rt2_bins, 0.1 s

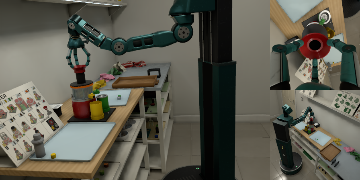R 637 -197 1099, 0 0 -100, -17 99 0, 77, tips 0 -46 152, 41 23 153, -41 24 152. Base. Camera 659 1332 1320, -21 -94 -26, -97 24 -9

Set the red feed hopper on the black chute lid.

0 128 128 126 128 128 128 148 128 128 128 128 128 128 128 128 128 128 128 128
